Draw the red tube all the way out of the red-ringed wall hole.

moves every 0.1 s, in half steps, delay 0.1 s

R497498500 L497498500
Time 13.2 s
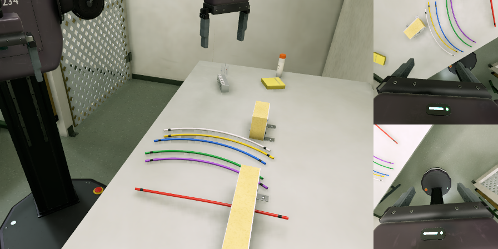C533 R412565383500600500415500447110e334472394 L525562447500600500415500448110e472486501

hold
L500504500498502499500
L506512499498504496500
L511522496495506494500
L516530492492510491500
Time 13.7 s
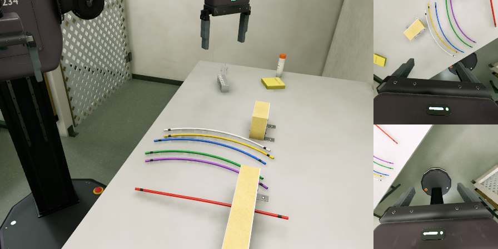C533 R412564383500600500415500447110e334472394 L527564447502600499414501449110e473488503

L520538487489512491500
L520544477486514489500
L520550465481514485500
L518552451476514482500
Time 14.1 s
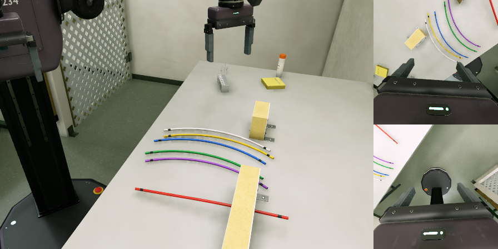C533 R412564383500600500415500447110e334472394 L532573443509599489409503458110e478496509

L514552435472514481500e525554530
L507548419466514479500e525560527
L497538402459512478500
L485524385453508479500
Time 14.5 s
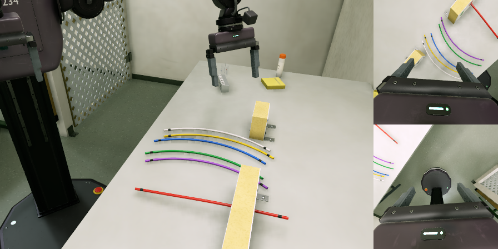C533 R412564383500600500415500447110e333472394 L535585427520592465406508466110e483510516

L474506374446504481500
L458484367439498484500
L447458366435494486500
R496500502 L445434374433490489500
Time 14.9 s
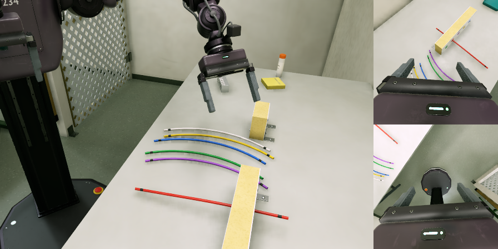C533 R412564383500600500415500447110e333472394 L528585399530567432407506464110e489529518

L455416395435484490500
L469404418439478491500e514608475
L478400440442472493500e510602465
L482406461447468500500e504600455
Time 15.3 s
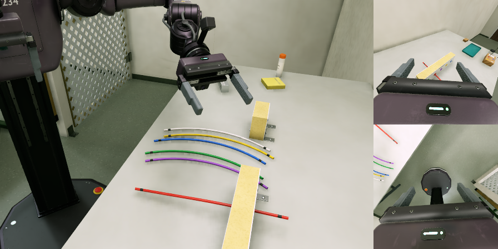C533 R412564384500600500415500447110e334472394 L521567377545527415413493452110e492551513

L489426481458464505500e499598449
L497452498471462511500e494592442
L504488508485462516500e488586440
L513532515501460521500e485576438
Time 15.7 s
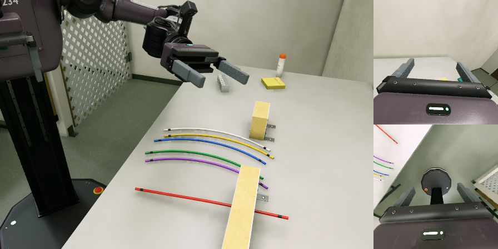C533 R412565383500600500415500447110e334472394 L519553374566508426430473434110e491571501

L515570519517460523500e484562439
L506594522529466525500e483550444
L490600520534472528500e483542447
L474596518535478530500e482536448
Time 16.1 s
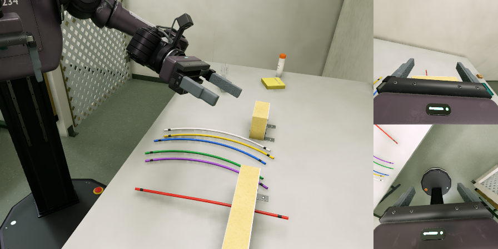C533 R412565383500600500415500447110e334472394 L522570378580532449456473414110e487583489

L461588515534484528500e481532450
L452580513531490529500e481528453
L447568510529494528500e481526455
L447556507526498525500e481522460
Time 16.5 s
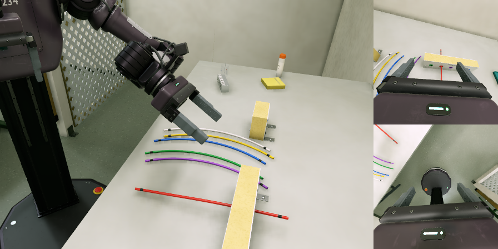C533 R412565384500600500415500447110e334472394 L513589381574559468470488405110e483589480

L450546507521500521500e483516467
L455536506517500518500
L465524506513500513500
L475516503510500510500
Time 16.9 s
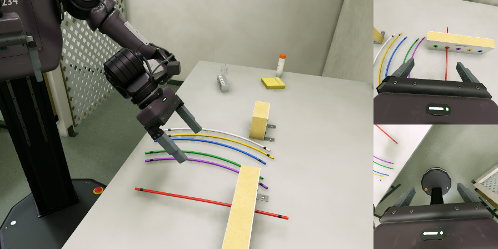C533 R412565384500600500415500447110e334472394 L503599382564574479471498404110e480592475

L486506502
L494500501502500501500
hold
hold
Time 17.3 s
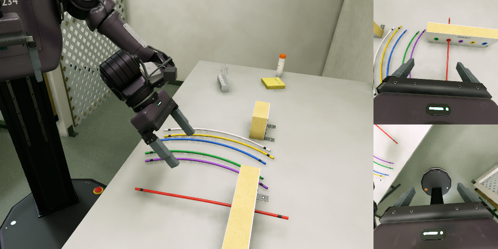C533 R412565384500600500415500447110e334472394 L501601382561577481471500404110e479593473

hold
hold
L496498502
hold
L496496502
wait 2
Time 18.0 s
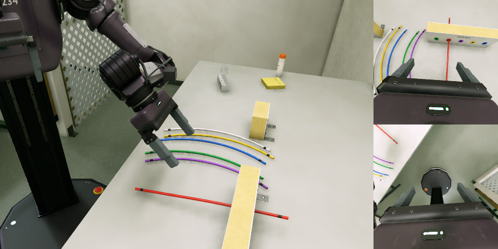C533 R412565384500600500415500447110e334472394 L501601382561577481471500404110e479593473

L490514487502500501460
L484530472500500503460
L481542463501500506460
L482550461
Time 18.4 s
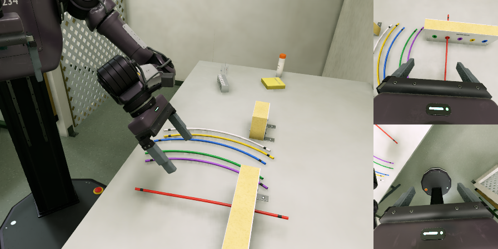C533 R412565384500600500415500447110e334472394 L499605378560578482471500404108e476594469

L488556463502502504460
L494558468501502506460
L500554477501500506460
L504546488500500503467
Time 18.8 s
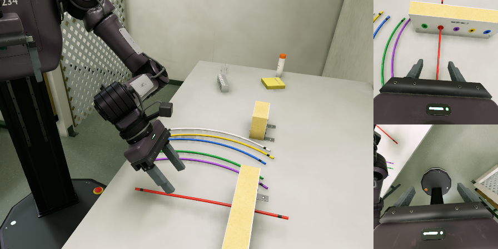C533 R412565383500600500415500447110e334472394 L497618370557581483471500404050e471598465

L505534494500502503500
L504520498500502503472
L500508500
L497502500
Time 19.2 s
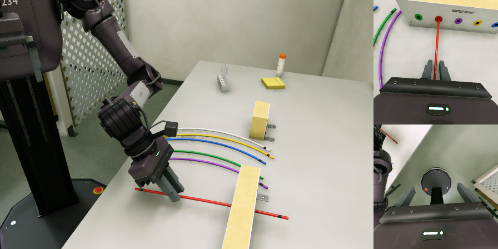C533 R412565384500600500415500447110e334472394 L499625369555582483470500405005e468600465

hold
hold
hold
L478496509498498499500
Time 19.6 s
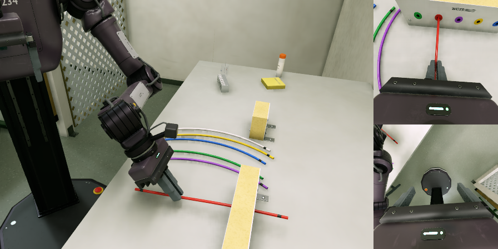C533 R412565383500600500415500447110e334472394 L498625369555582483470500405005e468600465

L456498514
L437498520
L423498524
L416498527
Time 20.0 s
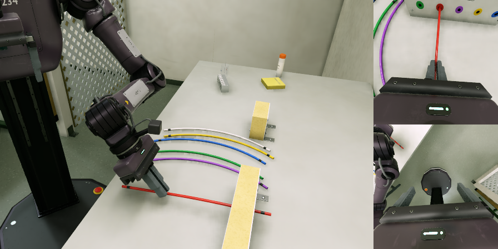C533 R412565384500600500415500447110e334472394 L486625373555581483471500404005e472598467

L420498525
L430498522
L441500518
L455502513500500503500e501496488
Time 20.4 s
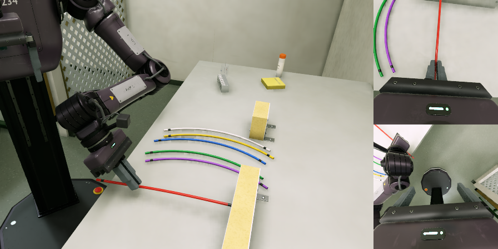C533 R412565383500600500415500447110e334472394 L470625377555582483471500404005e475595467

L464506510501500506500
L474512508503500510500
L482518507504500511500
L491516505503500510500
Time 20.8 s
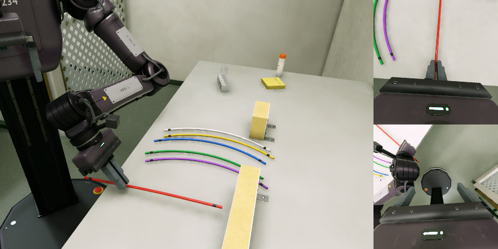C533 R412565383500600500415500447110e334472394 L465628379550585485471500404005e472597466

L496512502502500507500
L497506500502500504500
L497502500
hold
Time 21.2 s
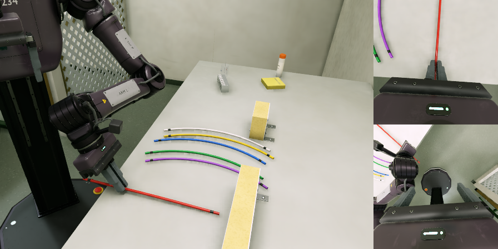C533 R412565383500600500415500447110e334472394 L464630379547587486471500404005e470599467

hold
L499498502500500500515
hold
L499498502
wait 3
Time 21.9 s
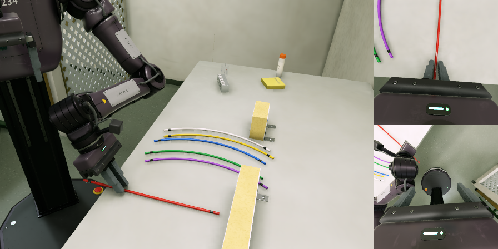C533 R412565383500600500415500447110e334472394 L464630379547587486471500404020e470599467

L499494502498500499540
L500474500498500496500
L504452498497500490500
L511430496497500488500
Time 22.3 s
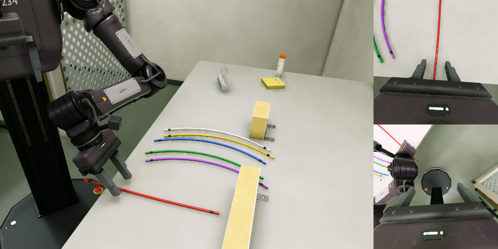C533 R412565383500600500415500447110e334472394 L465625379550585485471500404060e473597466

L516418495497500485500
L521422496495500486500
L519438495496500489500e496500495
L512464497e484516501
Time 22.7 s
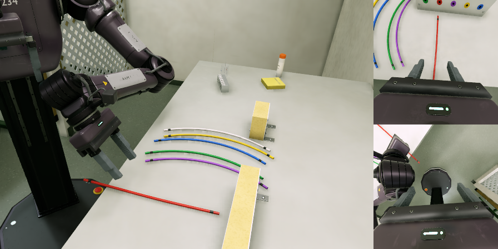C533 R412565383500600500415500447110e334472394 L469609378558580482471500404060e477592463

L503488500500500497500e490510500
hold
hold
hold
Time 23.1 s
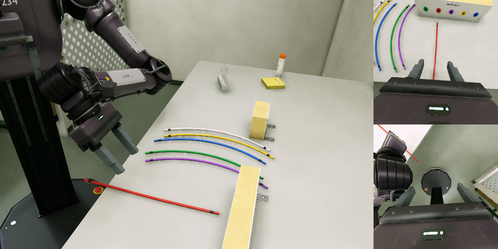C533 R412565383500600500415500447110e334472394 L470607377559579482471500404060e475593463

hold
hold
hold
hold
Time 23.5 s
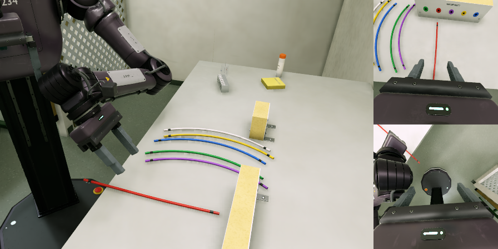C533 R412565383500600500415500447110e334472394 L470607377559579482471500404060e476593463

hold
hold
hold
hold
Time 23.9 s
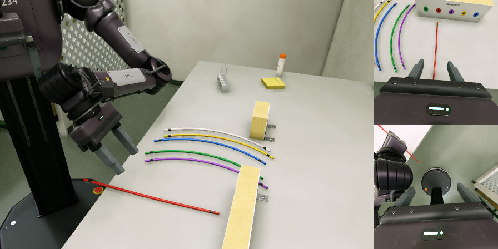C533 R412565383500600500415500447110e334472394 L470607377559579482471500404060e476593463

done
